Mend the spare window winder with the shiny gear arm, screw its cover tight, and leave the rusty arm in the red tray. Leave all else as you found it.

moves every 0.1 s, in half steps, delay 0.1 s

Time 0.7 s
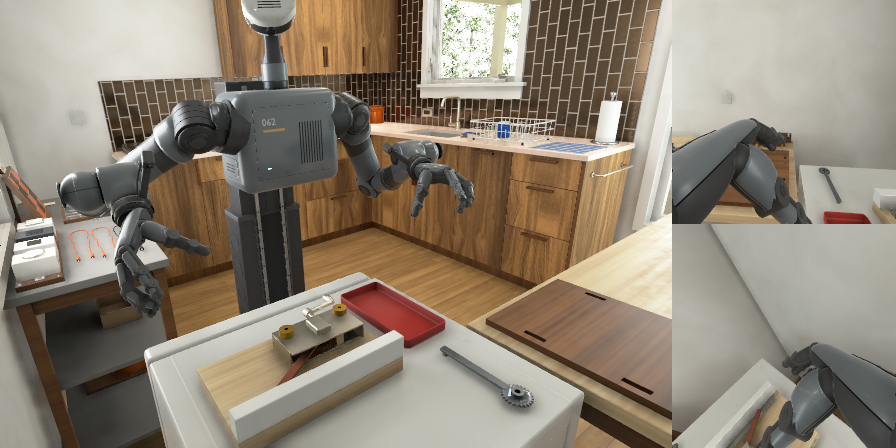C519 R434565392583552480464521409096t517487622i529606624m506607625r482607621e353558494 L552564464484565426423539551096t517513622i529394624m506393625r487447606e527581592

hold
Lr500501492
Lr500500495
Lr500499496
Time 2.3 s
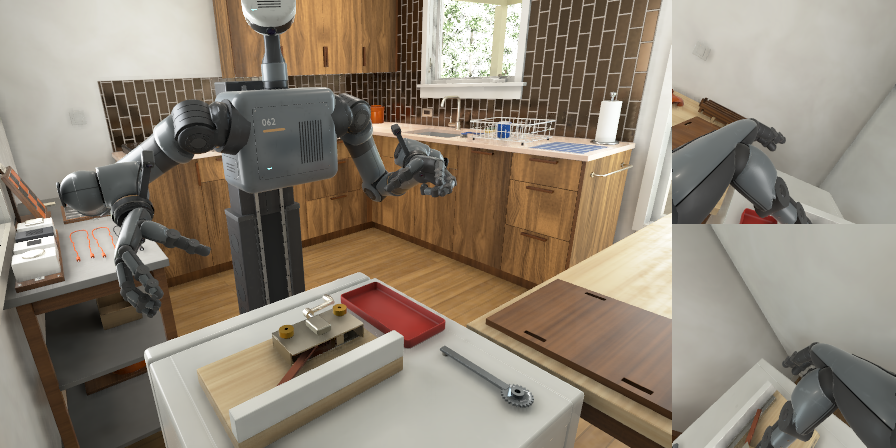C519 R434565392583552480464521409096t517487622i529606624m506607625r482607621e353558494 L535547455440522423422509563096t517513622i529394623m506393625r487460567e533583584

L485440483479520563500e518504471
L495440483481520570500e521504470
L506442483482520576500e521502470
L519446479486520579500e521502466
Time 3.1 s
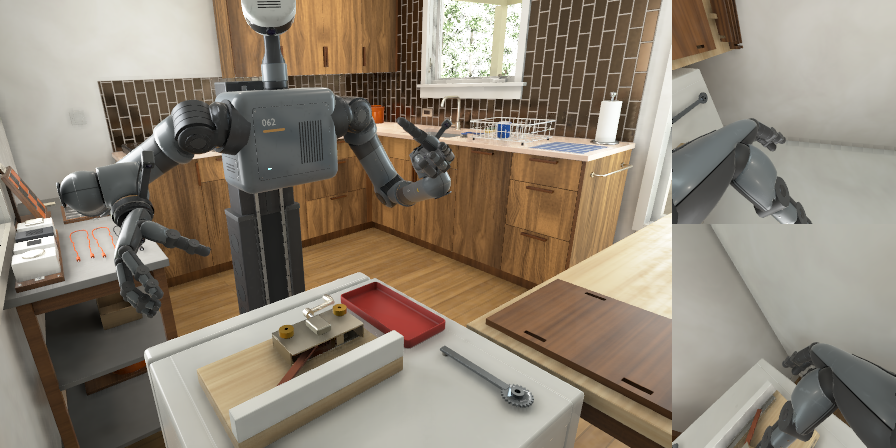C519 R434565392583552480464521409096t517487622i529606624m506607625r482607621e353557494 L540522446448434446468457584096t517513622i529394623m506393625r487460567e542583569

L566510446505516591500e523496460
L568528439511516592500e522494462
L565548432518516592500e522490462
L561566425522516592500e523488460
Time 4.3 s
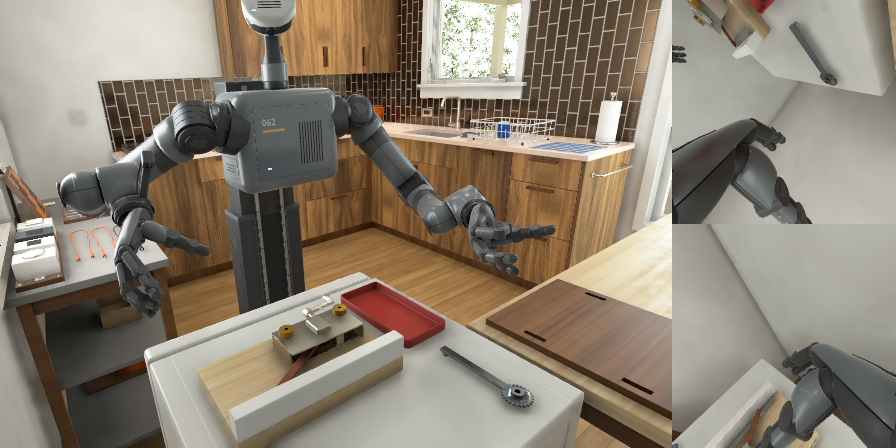C519 R434565392583552480464521409096t517487622i529606624m506607625r482607621e353557494 L575570402559499420580487559096t517513622i529394623m506393625r487460567e555575540

L478586469543496587500
L466576477544494583500
L458564485546494575500
L451552490547496567500e513464448
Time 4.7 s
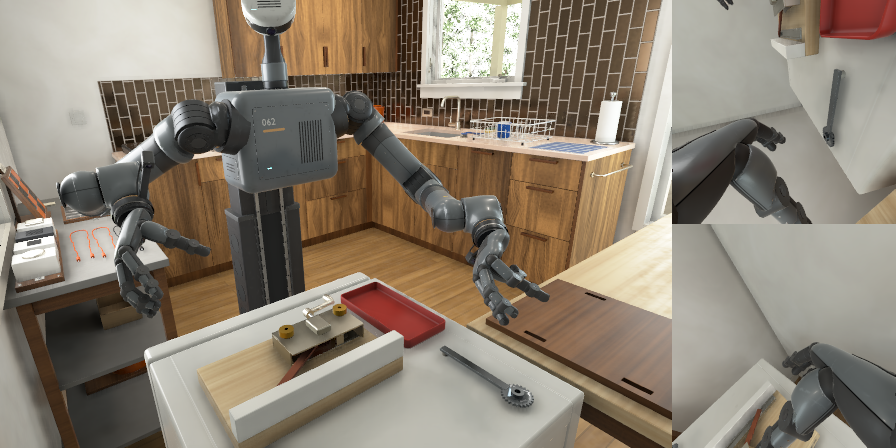C519 R434565392583552480464521409096t517487622i529606624m506607625r482607621e353557494 L570588396547552429577515562096t517513622i529394623m506393625r487460567e557571532

L448538493550500555500e514458444
L449524498548506543500e506456440
L449510500547512528500e501454439
L457498501541516517500e496454442
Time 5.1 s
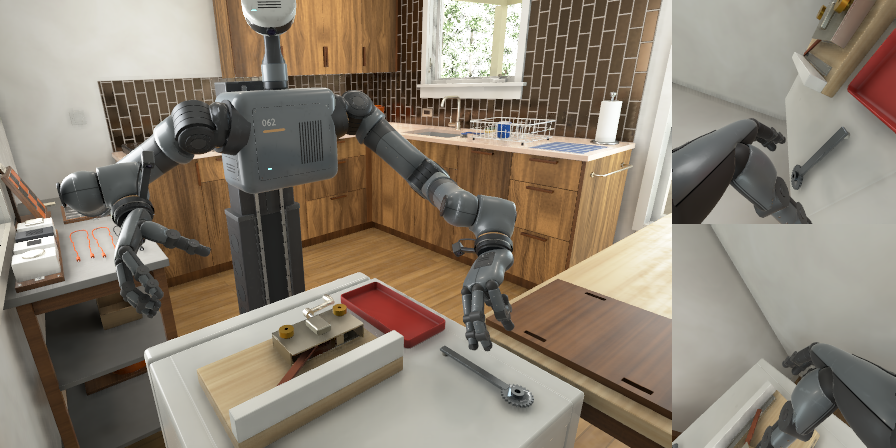C519 R434565392583552480464521409096t517487622i529606624m506607625r482607621e353558494 L557599396515590459569520570096t517513622i529394623m506393625r487460567e559560517

L464490505535516509500e495458448
L470484506530518504500e491458453
L476482509524516503500e494462460
L478480510520514502500
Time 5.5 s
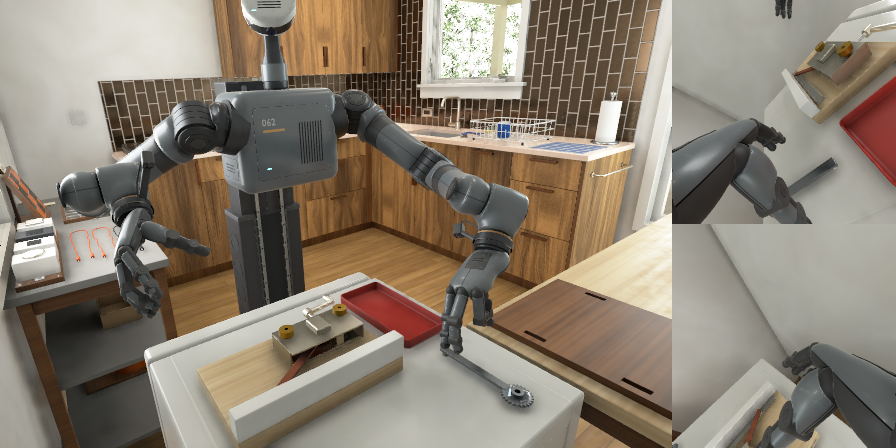C519 R434565392583552480464521409096t517487622i529606624m506607625r482607621e353558494 L549597397506598482576507564096t517513622i529394623m506393625r487460567e558552507

L484482509518512502500
L486484507514510503500
L489488506510508502500
L495494505506504501500
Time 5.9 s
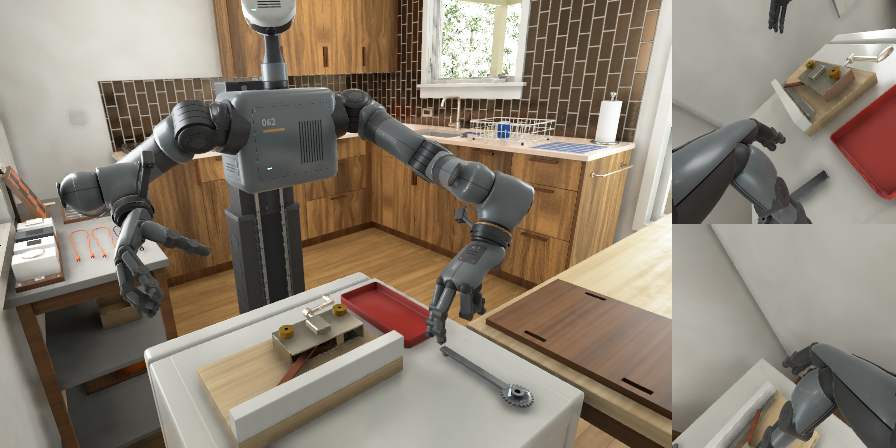C519 R434565392583552480464521409096t517487622i529606624m506607625r482607621e353558494 L545594400503600493582501558096t517513622i529394623m506393625r487460567e556547502

L498496502
hold
hold
hold
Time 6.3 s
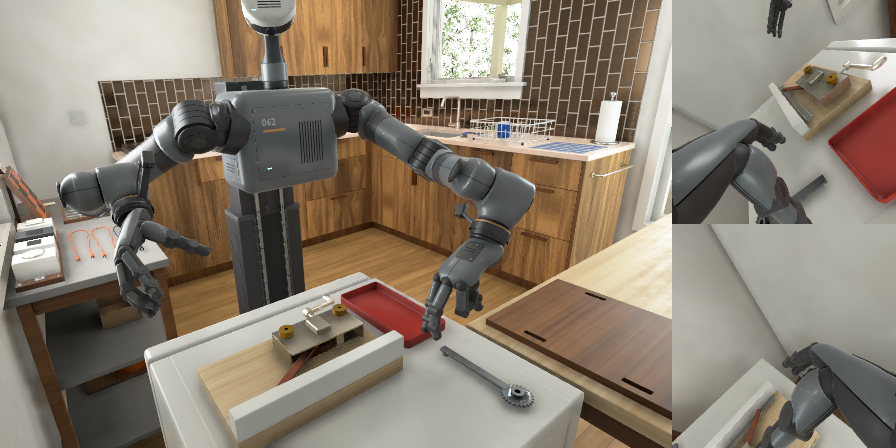C519 R434565392583552480464521409096t517487622i529606624m506607625r482607621e353558494 L544593400503600495582500557096t517513622i529394623m506393625r487460567e556547502

L500506500t500495502i499505501m500506500
L500512500t500489502i499511501m500511500
L502520502t500489502i499511501m500512500
L502524502t500490500i499512500m500512500
L500526502500502500500t500490500i499512500m500512500
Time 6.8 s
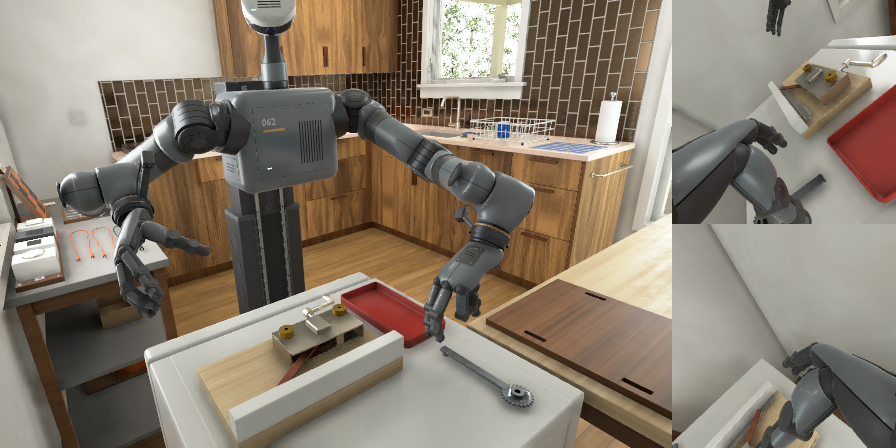C519 R434565392583552480464521409096t517487622i529606624m506607625r482607621e353557494 L545596400503600495582500557084t517504624i528404625m506403625r487460567e555547502

L500526500t500490500i499511500m500512500
L502528500t500488500i499511500m500512500
L502528500t500489500i499512500m500512500
L500526502t500490500i499512500m500512500
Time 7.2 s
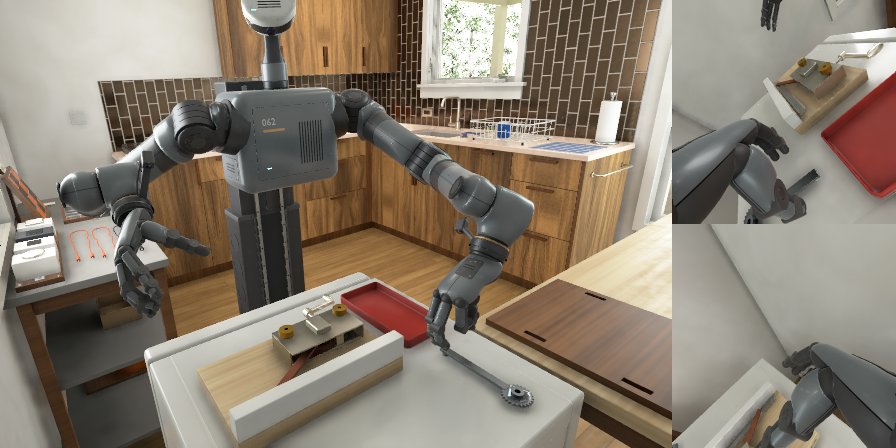C519 R434565392583552480464521409096t517487622i529606624m506607625r482607621e353557494 L545602400503600495583500556055t517490624i527419625m506419625r487460567e553549501

L500526502t500491500i500505500m500505500
L500524502t500492500i500504500m500505500
L500522500t500489498i499507498m500507498r500500499
L500518500t499500500i500502500m500502500
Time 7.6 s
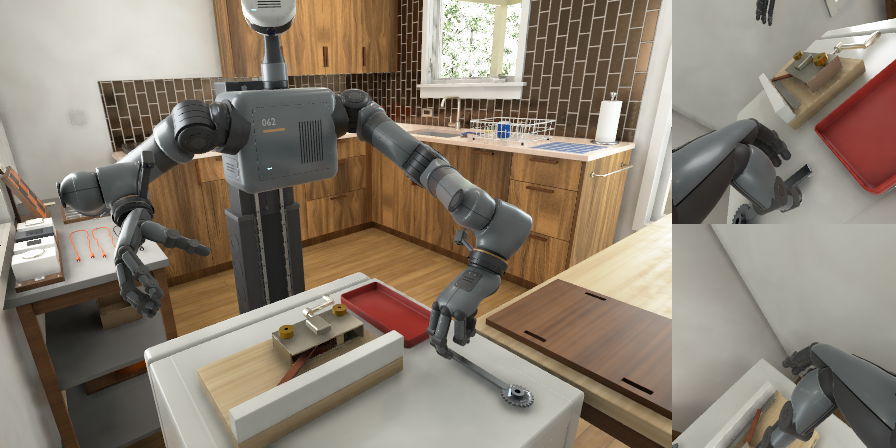C519 R434565392583552480464521409096t517487622i529606624m506607625r482607621e353557494 L545608401503600495583500556036t517480624i526428625m506428625r487460567e552551501

L500516500t500495499i500503499m500503499
L500514500t500502501i500497501m500498501
L500514500
L502514500r500500501
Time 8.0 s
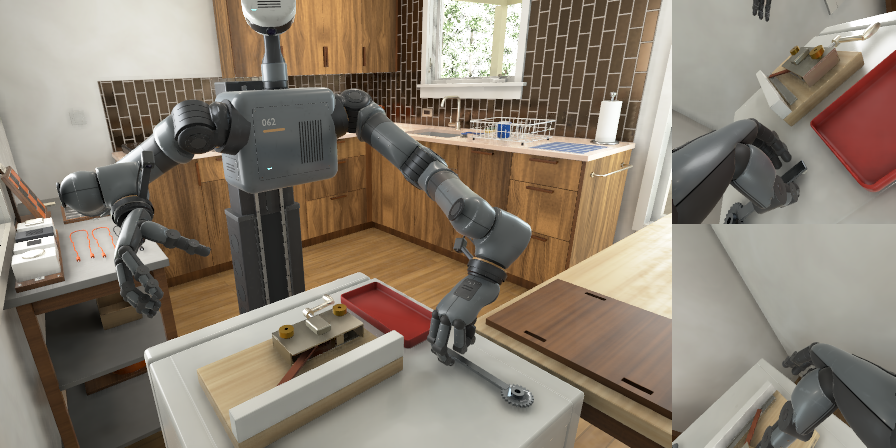C519 R434565392583552480464521409096t517487622i529606624m506607625r482607621e353557494 L545611401503600495583500556029t517476623i526430624m506430624r487460566e550552500

L502514500m500499500
L500512500
L500514500
hold
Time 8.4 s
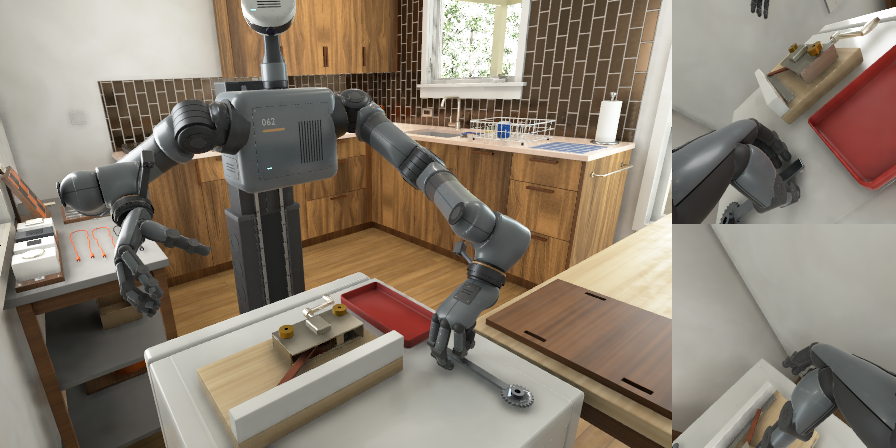C519 R433565392583552480464521409096t517487622i529606624m506607625r482607621e353557494 L545613401503600494583500556032t517478624i526430625m506429624r487460567e550552500

hold
L502506500t500493500i500504500m500505500
L502498500
L502496500i500505500
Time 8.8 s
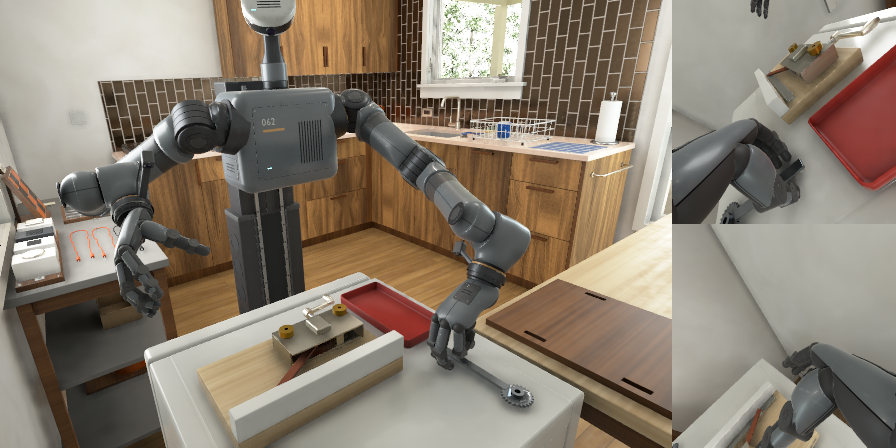C519 R434565392583552480464521409096t517487622i529606624m506607625r482607621e353558494 L545612400503600495583500556025t517474624i525432625m506432624r487460567e550552500

L500496502500500500500t500494500i500505500m500505500
Lt500495500i500505500m500505500
Lt500495500i500505500
Lt500494500i500505500m500505500
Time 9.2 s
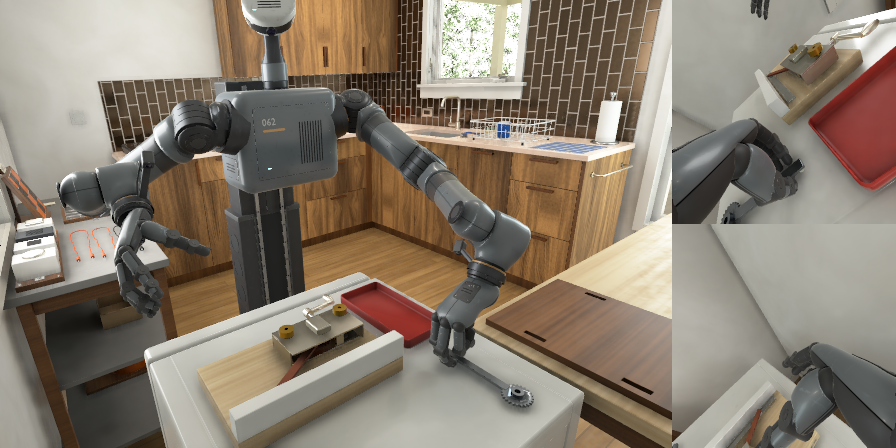C519 R434565392583552480464521409096t517487622i529606624m506607625r482607621e353558494 L545612401503600495583500556014t517468624i525438625m506438624r487460567e550552500

Lt500494500i500505500m500505500
Lt500499499i500501500m500505500
Lt501492497i500504498m500502498r500500499
Lt502484494i499507497m500505497r500500497
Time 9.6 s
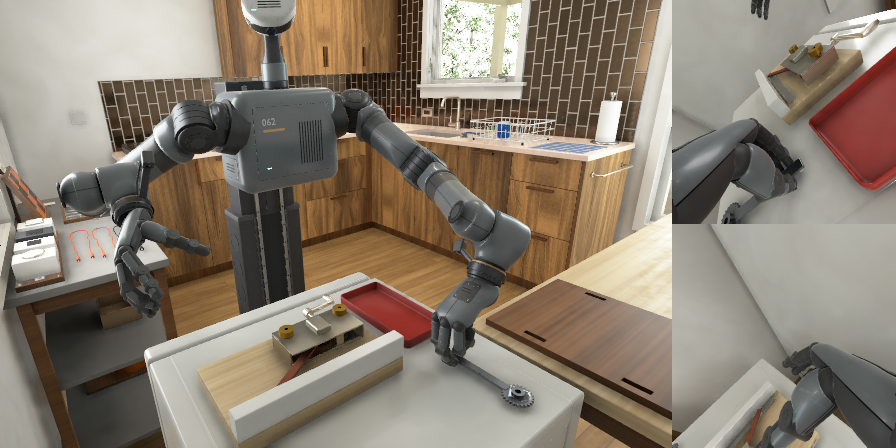C519 R434565392583552480464521409096t517487622i529606624m506607625r482607621e353557494 L545612401503600495583500556011t517468624i525440625m506440625r487460567e550552500

Lt503477492i499510497m500507496
L500500498500498500500t502479492m500508496r500500497
L498498498500496500500t502480493i499510497r500500497
L496498497500490500500t502481493r500500497
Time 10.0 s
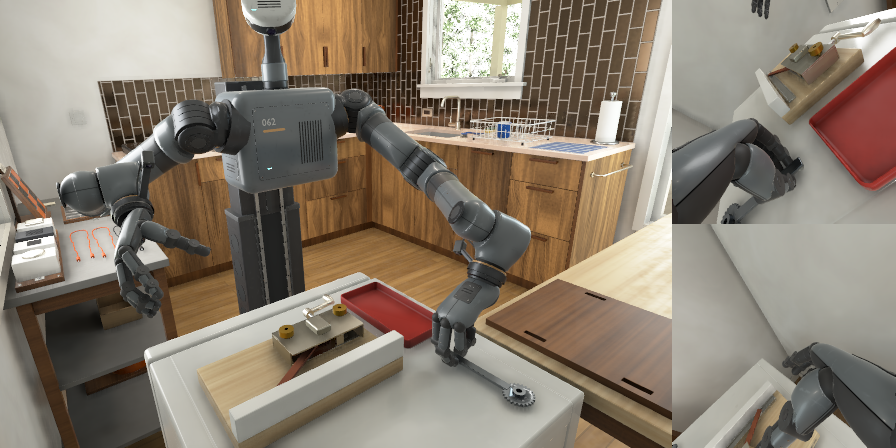C519 R434565392583552480464521409096t517487622i529606624m506607625r482607621e353557494 L545612400503600495582500558009t517465623i525439625m506440624r487460563e550552500

L495498495500482500500i499511496r500500497e512506513
L493500492500474500500
L490498490500466500500m500509496r500500497
L488498489500462502500
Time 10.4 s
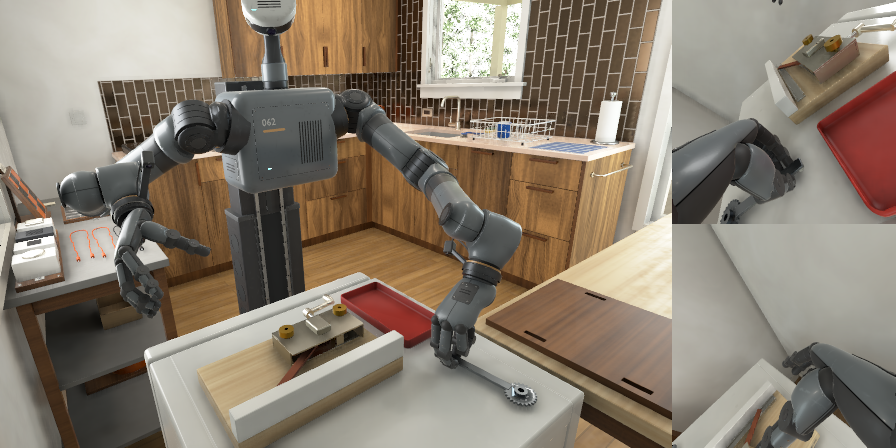C519 R434565392583552480464521409096t517487622i529606624m506607625r482607621e353558494 L544612399504600496572500569009t516465623i525440625m506439624r487460560e552553503

L486500489500460502500
L486500487500460500500r500499498
L488500487500460500500
L488498487500460502500
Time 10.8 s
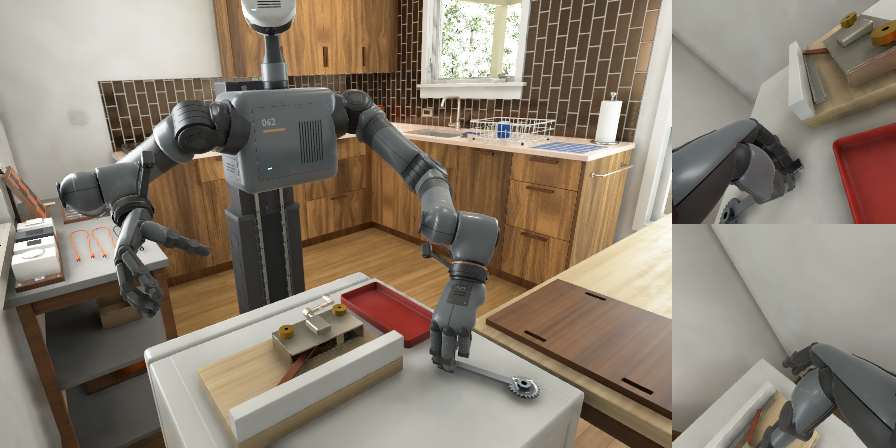C519 R434565392583552480464521409096t517487622i529606624m506607625r482607621e353558494 L541612396504600497549500587009t516465623i525440625m506439624r487459558e553557506

L486500489500460502500t504481493r500499499
L486500487500460500500
L488500487500458500500
L488500489500458500500
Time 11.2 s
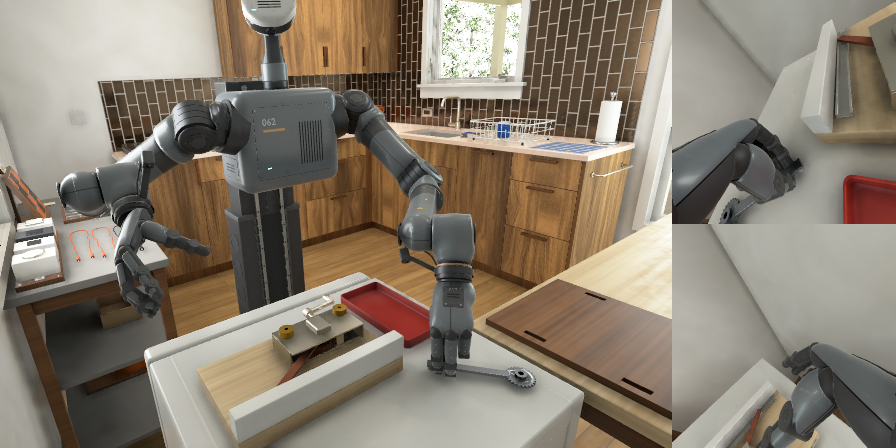C519 R434565392583552480464521409096t517487622i529606624m506607625r482607621e353557494 L538612393504600499517500599009t516465623i525440625m506439624r487458557e549562507

L488500489500458500500
L486500487500458502500
L488500487500460502500
L488500487500460500500
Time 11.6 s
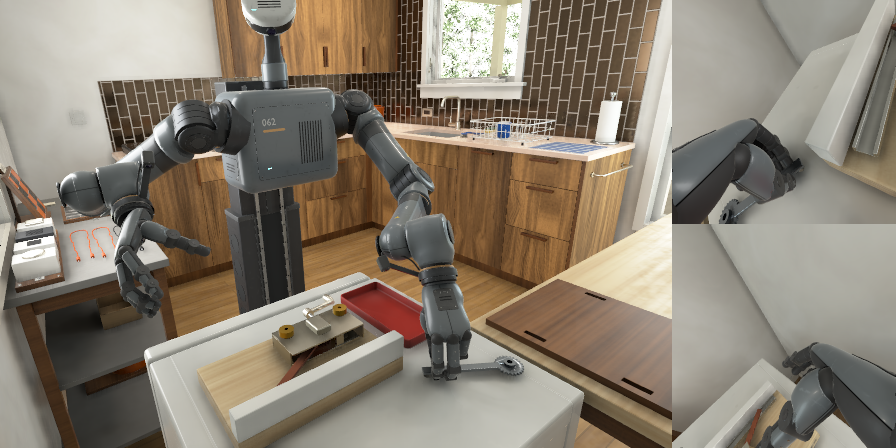C519 R434565392583552480464521409096t517487622i529606624m506607625r482607621e353558494 L536612391503600500490501599009t516465623i525440625m506440624r487458557e544564505

L488500487500460500500
L486500489500460500500
L488498489500460500500
L488498489500464500500
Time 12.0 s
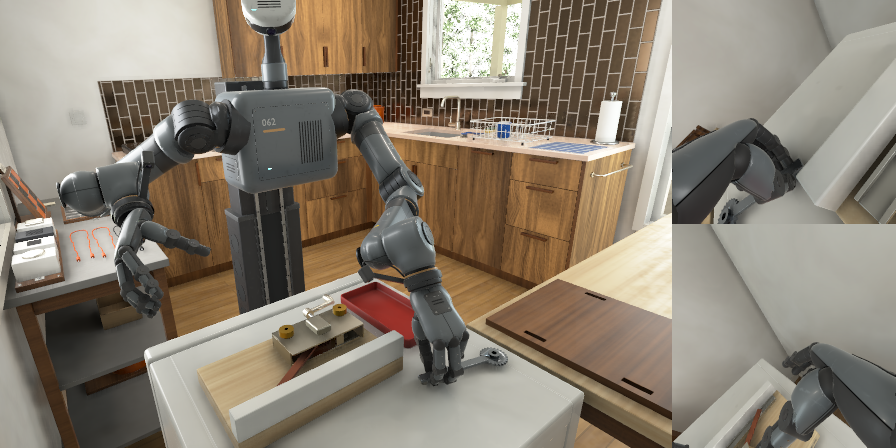C519 R434565392583552480464521409096t517487622i529606624m506607625r482607621e353558494 L533612388502600501457500590009t517465623i525440625m506440624r487458557e535564500

L492498490500470500500
L493500494500478500500
L496500497500486500500
L498500500500494500500
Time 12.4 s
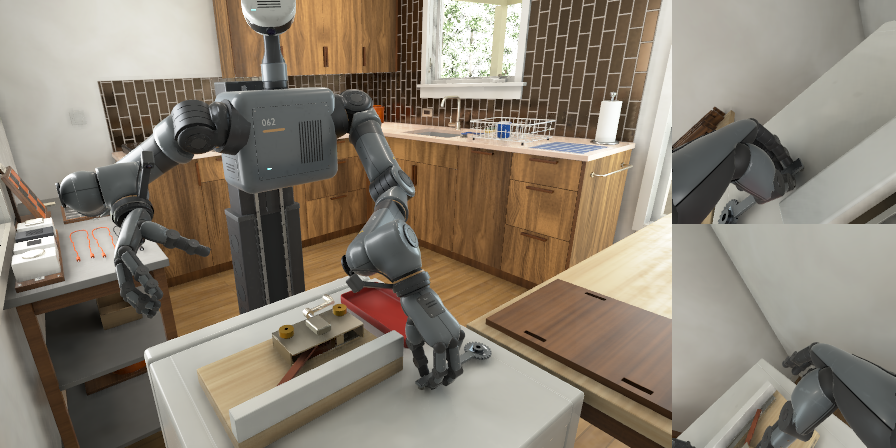C519 R434565392583552480464521409096t517487622i529606624m506607625r482607621e353558494 L531612387502600501442500582009t517465623i525440625m506440624r487458557e530563497

hold
L500500500
hold
Lt502486495i499508497m500507497r500499500
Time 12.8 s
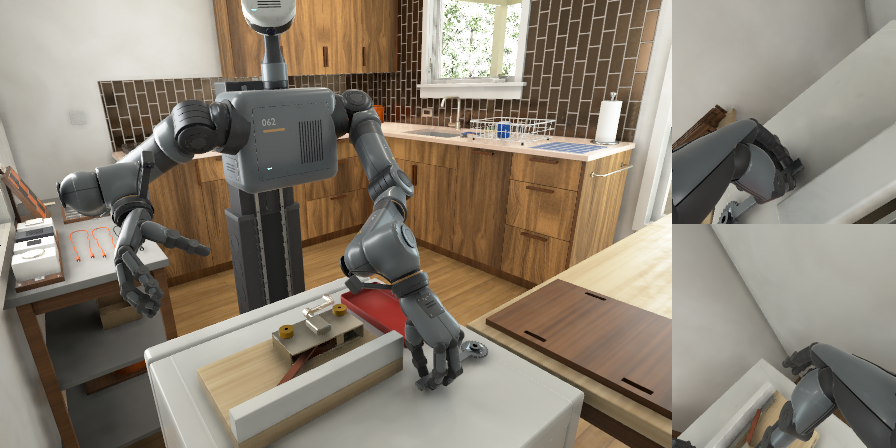C519 R434565392583552480464521409096t517487622i529606624m506607625r482607621e353558494 L531612387502600501442500581009t517465623i525440625m506440624r487458557e530563496

L500498500500498500500t501495499i500503499m500502499r500499500
L500498500500496500500t500501500i500499500m500499500r500501500
L500498500500496500500t500501500m500498500r500501500
L500498500500496500500t500501500i500498500m500498500
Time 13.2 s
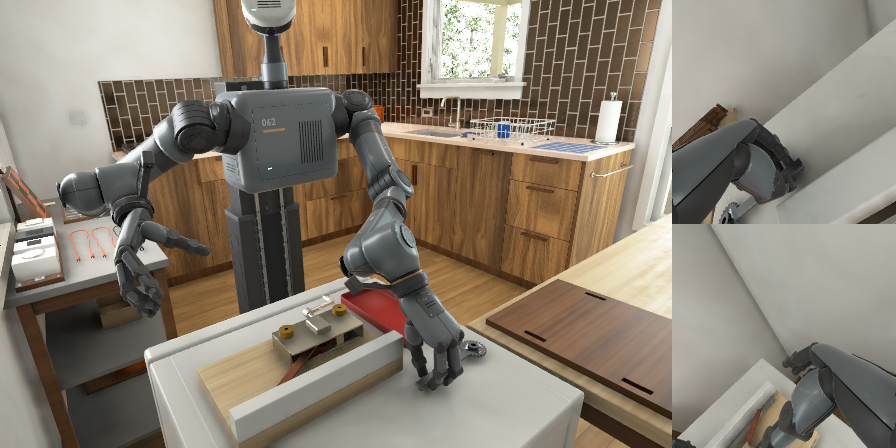C519 R434565392583552480464521409096t517487622i529606624m506607625r482607621e353558494 L531612387502600501440500580012t517467624i525439625m506439624r487458557e529562496

Lt500502500i500498500m500497500
L502496500t500506500i501494500m500495500r500500502
L502486502t500511500i501490500m500489500r500501505
L502476502t500510500i501491500m500491500r500501505
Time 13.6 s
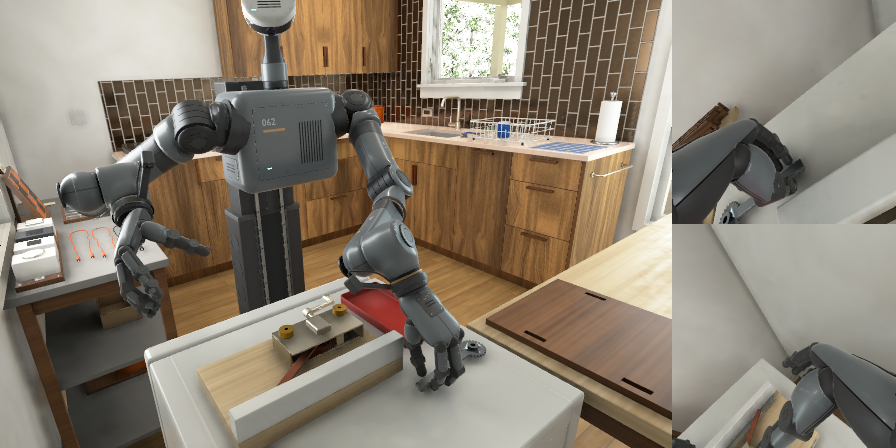C519 R434565392583552480464521409096t517487622i529606624m506607625r482607621e353558494 L531611387502600501439500579019t517471624i525435625m506435624r487458557e529562496

L500466500r500501506e515490497
L498456500r500501505
L500460500r500500504
L502470500t500501500r500500503
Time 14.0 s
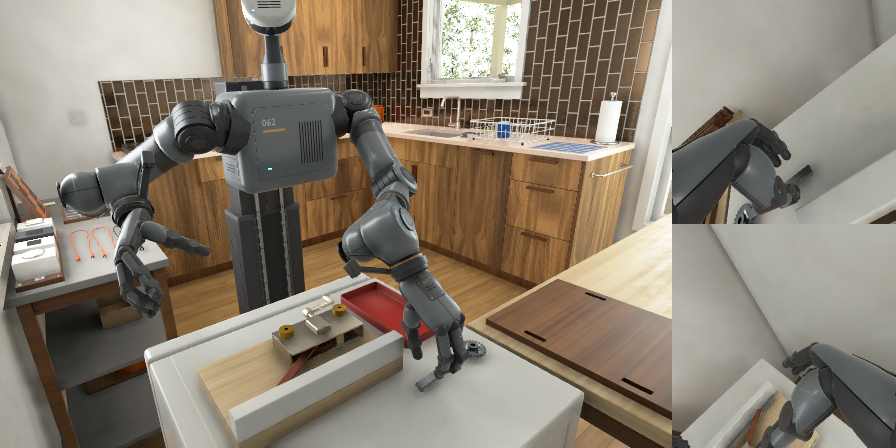C519 R434565392583552480464521409096t517487622i529606624m506607625r482607621e353558494 L531602387502600501439500579035t517479624i526427625m506427624r487460565e532560495

L500486500
hold
hold
R500496500 L500494500
R500484500e500484500 L500482500e500484500
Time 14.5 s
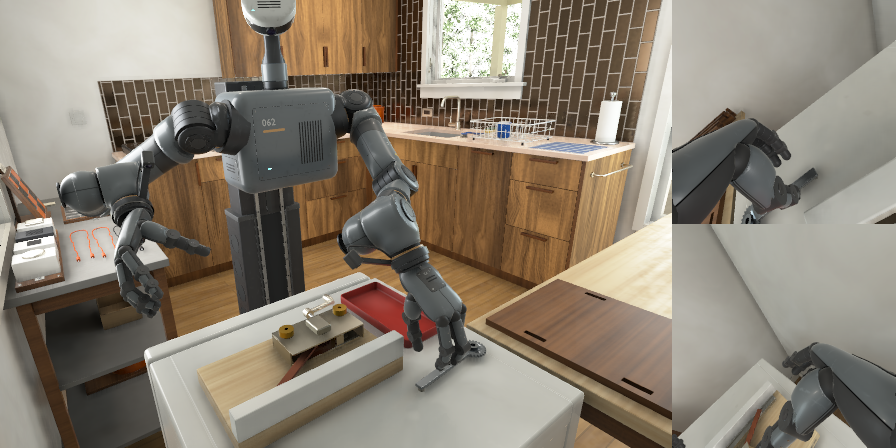C519 R434565392583552480464521409096t517487622i529606624m506607625r482607621e353558494 L531600387502600501439500579036t517479624i526427625m506427624r487460567e532560495

R500468502e500466500 L500468500e500466500
R500454502e500456500 L500454500e500458500
R500448502e499456496 L500448502e500458500
R502454500e500460498 L500454502e500460500
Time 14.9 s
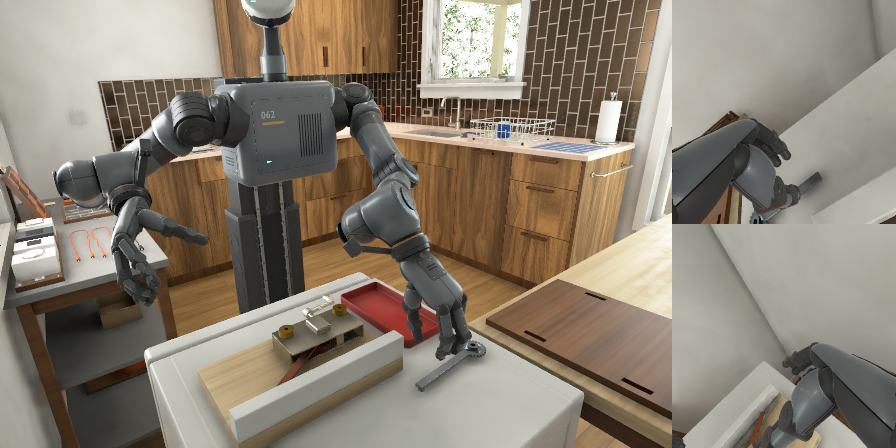C519 R434557392583552480464521409096t517487622i529606624m506607625r482607621e352549494 L531592387502600501439500579036t517479624i526427625m506427624r487460567e532552495

R500458500e500460500 L500460500e500458500
R500458500e500458500 L500460500e500458500
R500458500e500458500 L500458500e500458500
R500462500e500458500 L500460500e500458500
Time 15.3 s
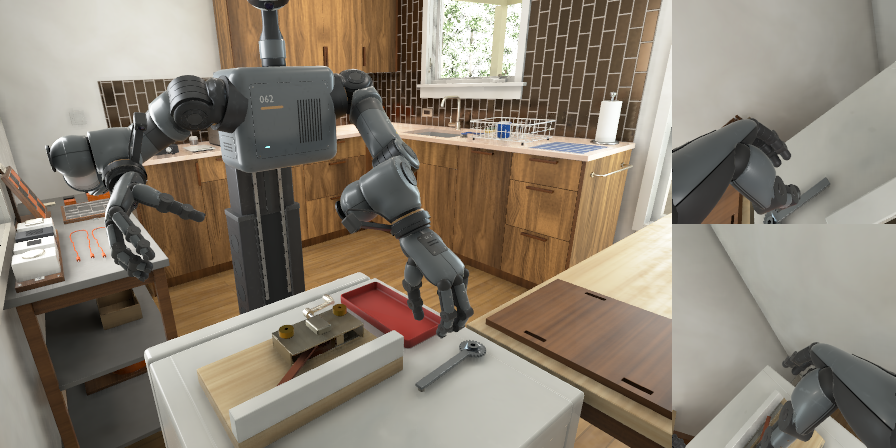C519 R434549392583552480464521409096t517487622i529606624m506607625r482607621e352543494 L531584387502600501439500579036t517479624i526427625m506427624r487460567e532545495

R500474500e501462504 L500472500e498462502
L500488500
hold
R500500500
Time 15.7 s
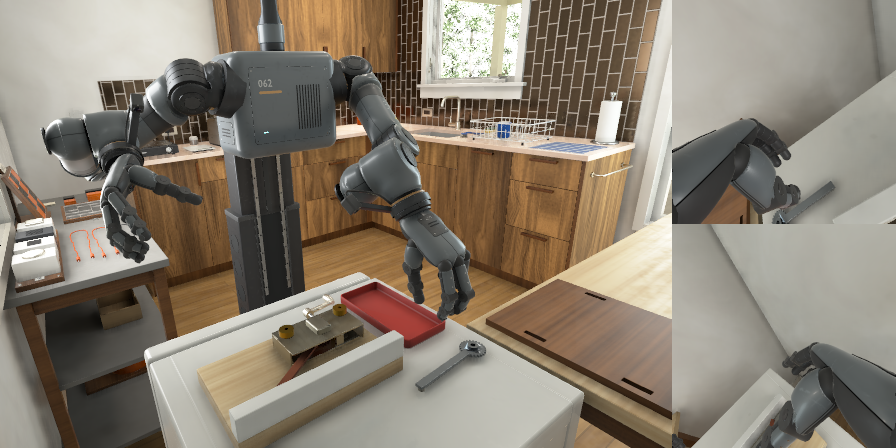C519 R434543392583553480464521409096t517487622i529606624m506607625r482607621e352535494 L531578387502600501439500579036t517479624i526427625m506427624r487460567e532538495

hold
hold
hold
L500502502500502502500
L501510506499504506500
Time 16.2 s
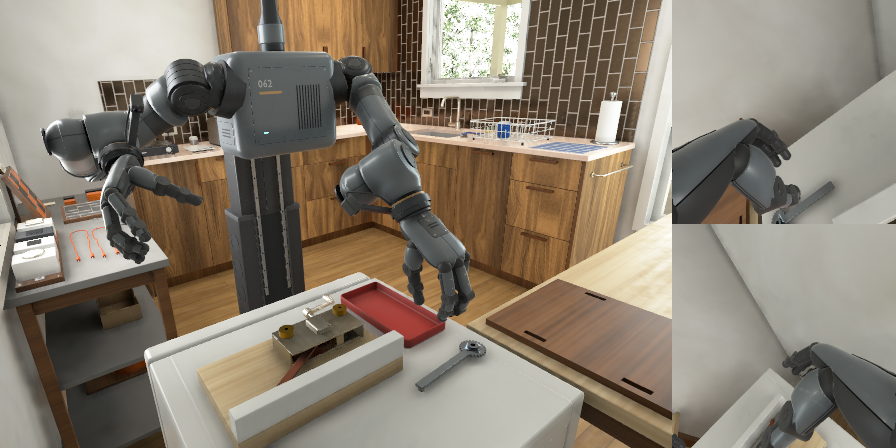C519 R434543392583552480464521409096t517487622i529606624m506607625r482607621e352536494 L531578387502600501439500579036t517479624i526427625m506427624r487460567e532538495

L499518512499508512500
L500526518496512518500
L503530523494514521500e512538541
L508532530491516525500e512546551
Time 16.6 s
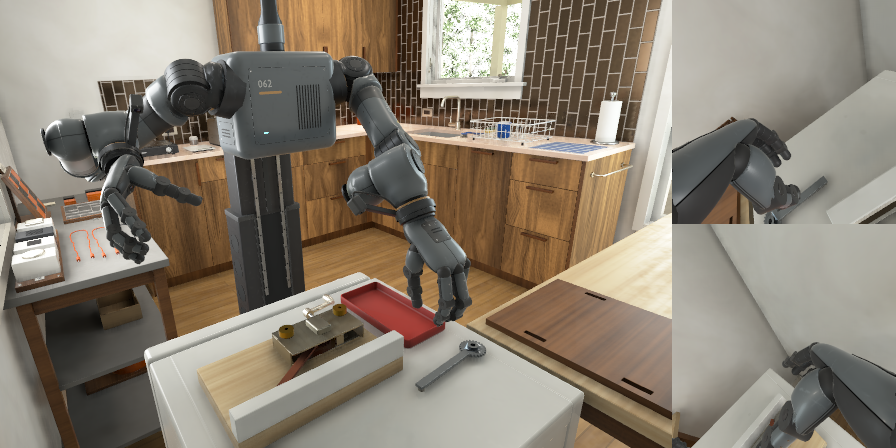C519 R434543392583552480464521409096t517487622i529606624m506607625r482607621e352536494 L530582389494600500444496583036t517479624i526427625m506427624r487460567e534542499

L515528538486518526500e515550564
L525526548481518525500e516554579
L538518555473516521500e512554590
L550510564468512518500e508554600
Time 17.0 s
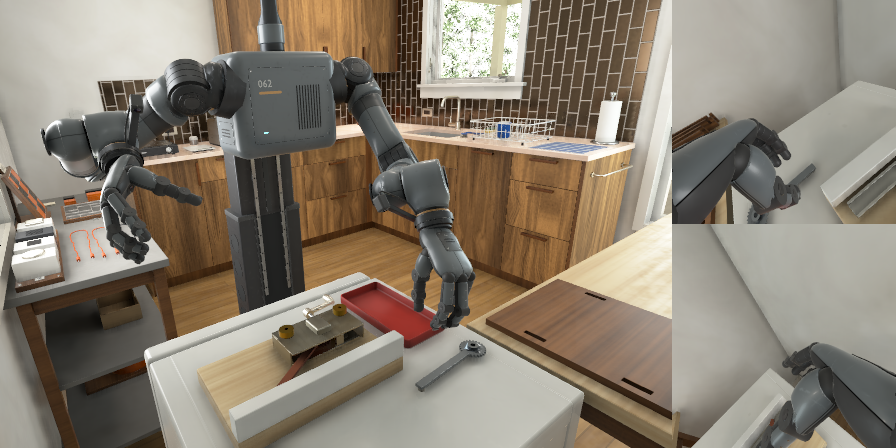C519 R434543392583552480464521409096t517487622i529606624m506607625r482607621e352535494 L533588396475597492456496590036t517479624i526427625m506427624r487460567e537552512

L562498574465508513500e504548609
L574490587462506504500e498542618
L580478596462502496500e493532623
L583470609462498488500e487524628
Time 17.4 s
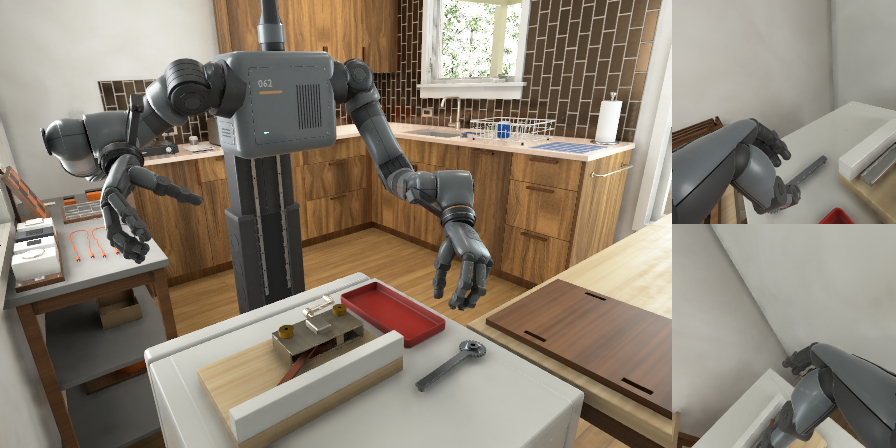C519 R434543392583552480464521409096t517487622i529606624m506607625r482607621e352535494 L548587414466588467463520591036t517479624i526427625m506427624r487460567e538564543

L580460615461496482500e484512627
L575452618465494474500e480502625
L566442616470492469500e477490618
L551438607474492468500e475482607
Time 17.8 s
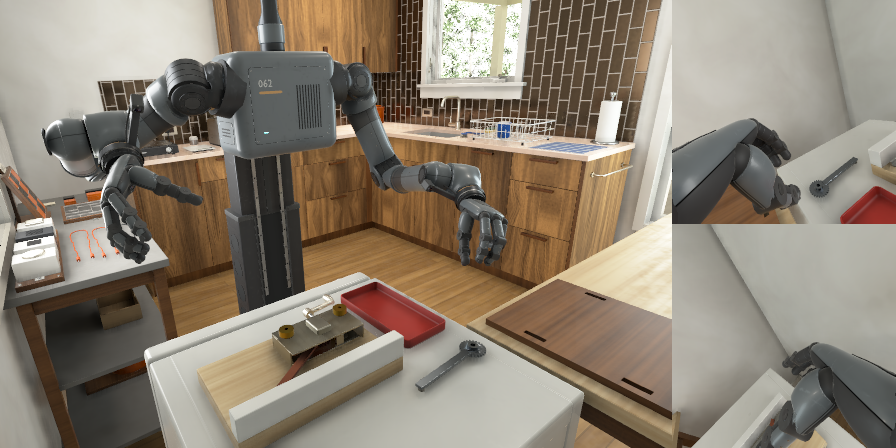C519 R434543392583552480464521409096t517487622i529606624m506607625r482607621e352535494 L566577438482580442465550580036t517479624i526427625m506427624r487460567e534565570

L539436598478494469500e478476597
L527438587482496468500e480472586
L517442573484496470500e481472574
L508448559487496475500e483472560
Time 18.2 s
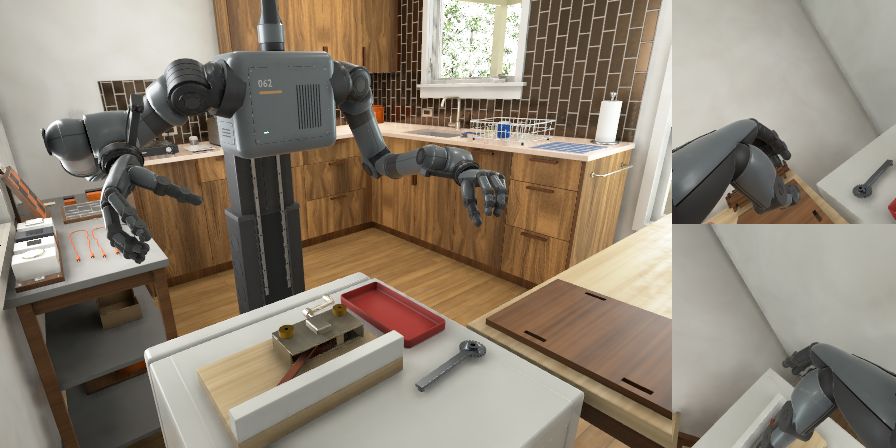C519 R434543392583552480464521409096t517487622i529606624m506607625r482607621e352535494 L574565456501572431475567570036t517479624i526427625m506427624r487460567e530561585

L503456546492498480500e488474549
L499466533495498485500e491480535
L500478520496500489500e494488521
L500490508e498494510
